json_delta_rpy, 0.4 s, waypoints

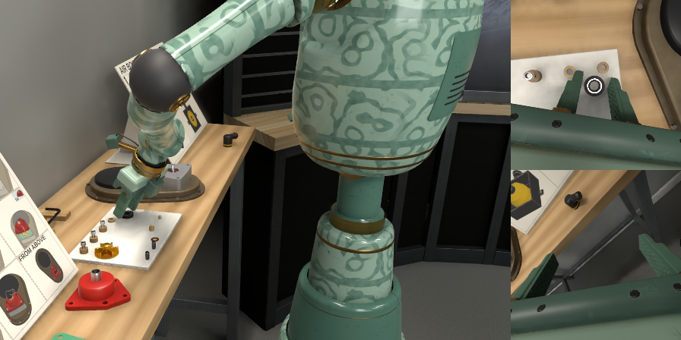R 324 -306 954, 73 29 -62, 4 -92 -39, 110. L 396 328 888, 48 4 -88, 9 -100 0, 35. Base. Camera -426 1113 1422, 50 -79 -37, -84 -55 4

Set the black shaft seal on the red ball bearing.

{"right": {"position": {"x": 0.1, "y": -0.1, "z": -0.1}}, "left": {"position": {"x": -0.1, "y": 0.0, "z": -0.6}, "grip": 0.00}}
